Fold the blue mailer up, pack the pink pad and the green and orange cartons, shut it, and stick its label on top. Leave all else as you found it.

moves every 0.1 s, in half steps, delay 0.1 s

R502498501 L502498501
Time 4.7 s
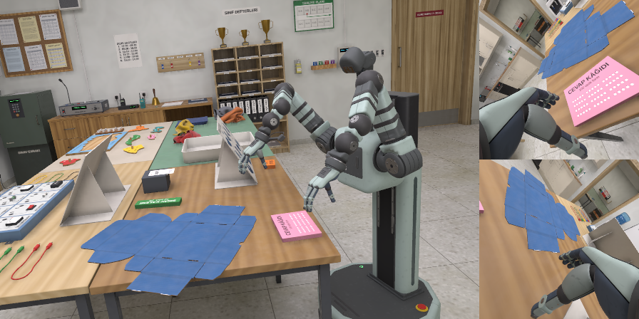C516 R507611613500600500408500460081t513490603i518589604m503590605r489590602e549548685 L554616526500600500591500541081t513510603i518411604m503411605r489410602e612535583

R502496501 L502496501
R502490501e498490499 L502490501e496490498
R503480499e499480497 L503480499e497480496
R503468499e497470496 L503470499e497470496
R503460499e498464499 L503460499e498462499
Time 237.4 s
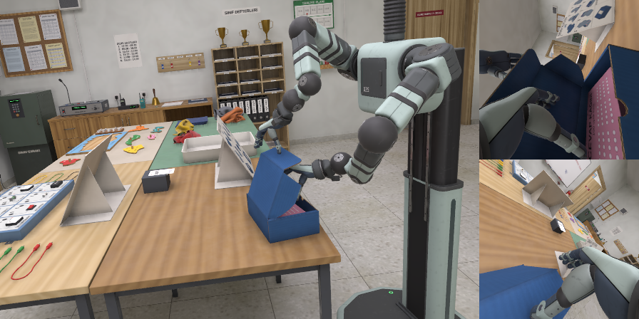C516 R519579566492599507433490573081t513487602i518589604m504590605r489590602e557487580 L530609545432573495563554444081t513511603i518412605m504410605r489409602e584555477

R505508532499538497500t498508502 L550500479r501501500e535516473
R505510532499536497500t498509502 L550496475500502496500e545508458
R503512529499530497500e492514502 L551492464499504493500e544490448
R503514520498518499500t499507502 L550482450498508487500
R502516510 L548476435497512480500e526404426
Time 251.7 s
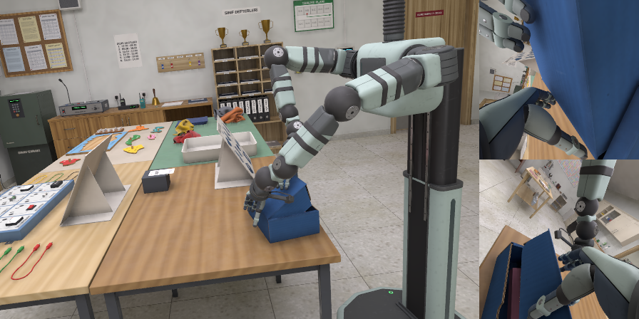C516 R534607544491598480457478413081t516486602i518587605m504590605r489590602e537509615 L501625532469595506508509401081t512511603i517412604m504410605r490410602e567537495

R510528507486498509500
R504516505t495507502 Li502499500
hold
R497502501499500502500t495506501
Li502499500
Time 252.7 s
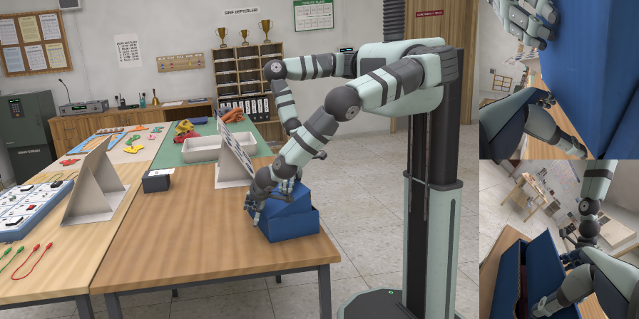C516 R536613545486595472458469415081t513489603i518590604m504590605r489590602e536520618 L501625532469595506508509401081t512511603i518411604m504410605r490410602e567537495

R508508502505498498500
R517512502512498495500
R528512503521498491500
R529510504527498487500i502498501
R524512506530498487500
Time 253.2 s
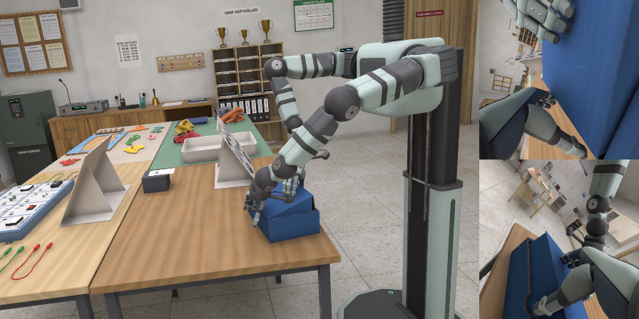C516 R540615546491598481456479412081t511493604i516589604m504590605r489590602e536517615 L501626533469595506508509401081t512511603i518411604m504410605r490410602e567537495

R516516504530498487500t499502500
R510518503531498485500t502497500i502499500 Li499500500
R505514503525500486500t503495499
R504506502514500494500i500501500
Rm500497501
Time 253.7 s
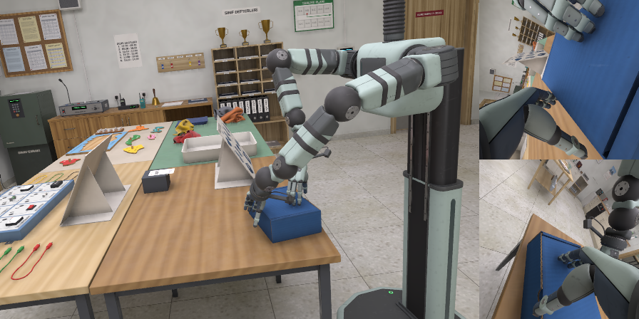C516 R543619547503600505456506410081t511492604i519585606m504592605r489590602e538510604 L501626532469595506507509401081t512511603i518411604m504410605r490410602e567537495

Rt501498500i499504499
Rm500496501
hold
Rm500495501
hold
Rm500495501
R503492504 L497482501
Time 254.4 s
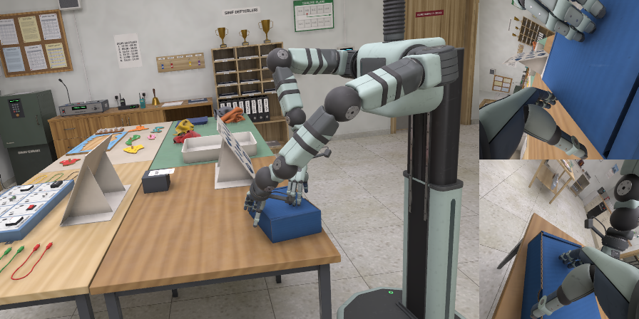C516 R543619547503600506456506410081t513489603i518589604m503591605r489590602e539510603 L501626532469595506507509401081t512511603i518411604m504410605r490410602e567537495

R503476504 L489450499
R500458509500502500500m500499500 L490424490501496498500
R495448522496504503500m500502500 L505416478505488496500
R491444538494508503500m500503500 L526424464506480492500
R487448554493510505500 L547436455508472489500e530426435
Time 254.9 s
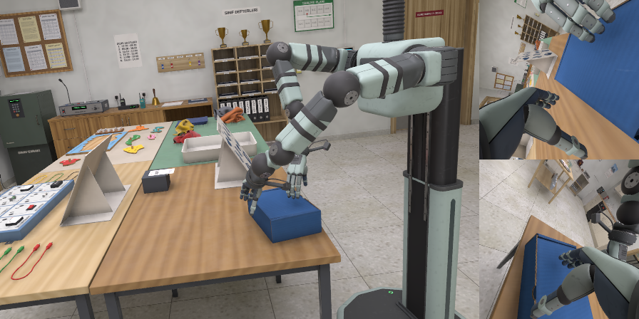C516 R543611549502600505455506411081t513489603i518589604m503587606r489590602e539503606 L500613530470595506511510401081t512511603i518411604m504410605r490410602e567524491

R484450564493510505500 L558446447509468487500
R482452567493510505500e507472592 L562450444511466488500
R482452567490512506500e513474598 L560452444511466488500
R484452568490512506500e521476600 L560452444509466487500
R485452567493512505500 L559450445509466487500
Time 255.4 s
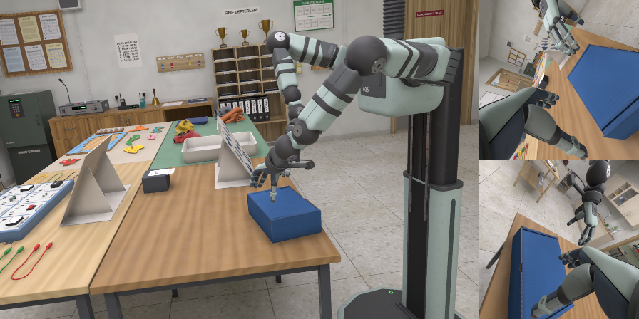C516 R538598565498600498447497416081t513489603i518589604m503589606r489590602e541493627 L513598517478597507540516410081t512511603i518411604m504410605r490410602e578506473

R483450566493512505500 L558448447511466488500
R477448560492512507500 L553446447510466490500
R471446555491512509500 L545444449510464494500
R466442547489514508500 L533440459510464498500
R460438537489514508500 L521438466508464502500
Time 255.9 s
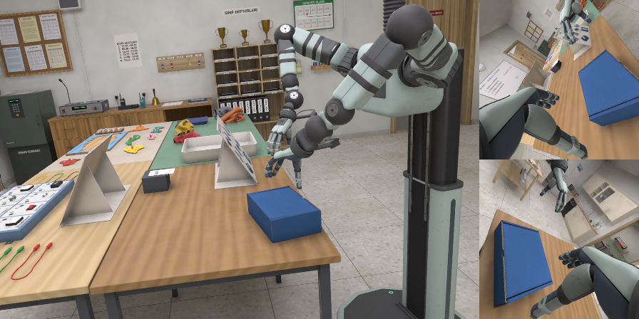C516 R532585581491599490438487422081t513489603i518589604m503589606r489590602e552487652 L528585503484598511567519428081t512511603i518411604m504410605r490410602e597494460

R453436529490514510500 L510434469506466506500
R445434523492516511500 L503434472506466510500
R442434519492516511500 L496432478505466512500
R444432515489514512500 L495432479505466512500
R444432515489514512500 L494430481505464512500e545482497
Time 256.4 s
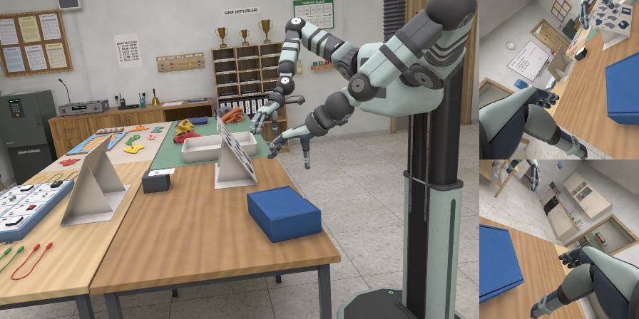C516 R519568588480597483430474433081t513489603i518589604m503589606r489590602e564481663 L530568495474596511585528455081t512511603i518411604m504410605r490410602e614486455

R444432515489516512500 L494430481505464512500e538482500
R444432515489516512500 L494430481504466514500
R444432515489516512500e515492506 L494430481504466514500
R455446512493512510500e510496503 L495444484505472512500
R478470507e503498499 L498470492
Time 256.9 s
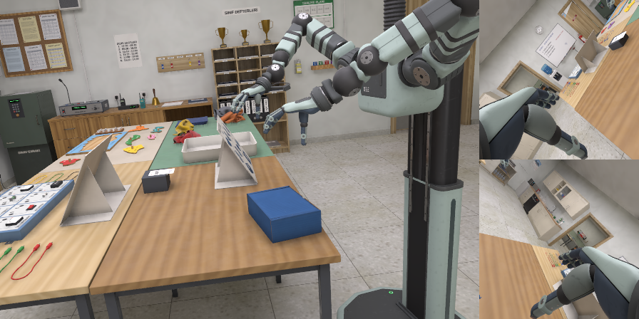C516 R503550592468592477426460446081t513489603i518589604m503589606r489590602e571478666 L527550489461592505590540485081t512511603i518411604m504410605r490410602e624480456

Re498498499
hold
L502500501500498500500
R502500501
L504498502
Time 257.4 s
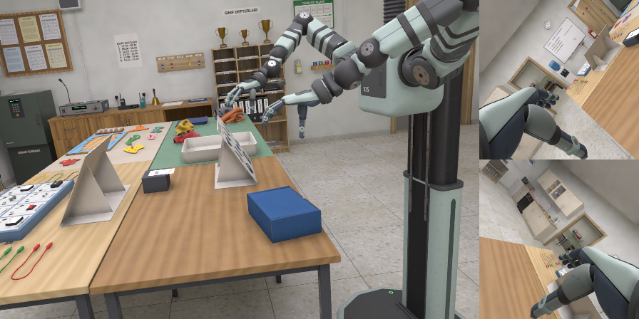C516 R500546592465591476425458449081t513489603i518589604m503589606r489590602e571477666 L527546488458591504590542492081t512511603i518411604m504410605r490410602e625479456

hold
hold
hold
B503497497
B509490492
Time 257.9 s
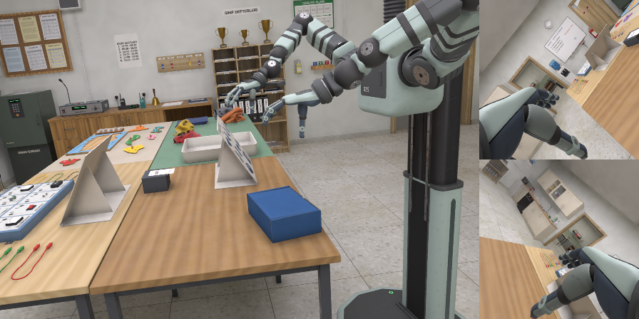C516 R500546592465591476425458449081t513489603i518589604m503589606r489590602e571477666 L527546488458591504590542492081t512511603i518411604m504410605r490410602e625479457

B516481485
B522473478
B528466472
B534460467
B538455463
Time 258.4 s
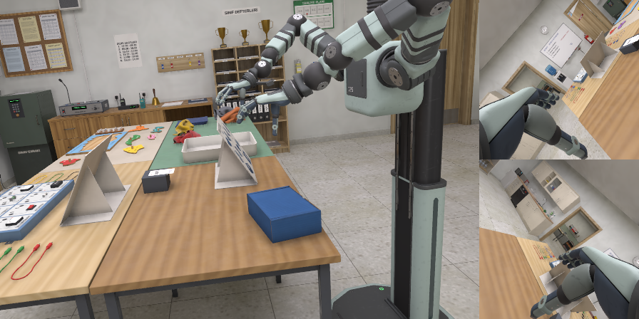C516 R488546612464591479422458454081t513489603i518589604m503589606r489590602e566478679 L507546506458591507589542485081t512511603i518411604m504410605r490410602e606478466

B541451460
B542448457
R505498503 B544446456
B544445456
B544446456
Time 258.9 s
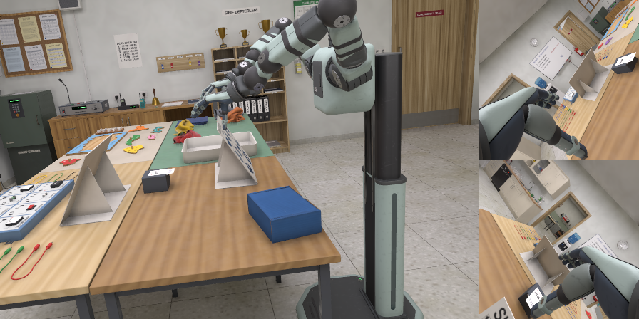C516 R469546656461591485416458467081t513489603i518589604m503589606r489590602e556477709 L472546549460591513586542472081t512511603i518411604m504410605r490410602e565479493

B541449458
B539452461
B535457465
B531463469
B525470475
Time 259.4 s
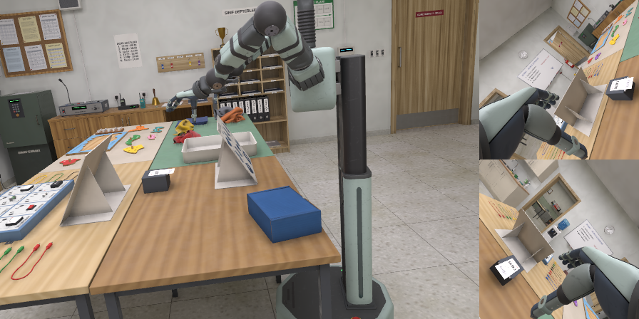C516 R457547701459591490412458479081t513489603i518589604m503589606r489590602e551477741 L444546594462591519581542460081t512511603i518411604m504410605r490410602e528479526

B519478481
B512486488
B506494495
hold
hold
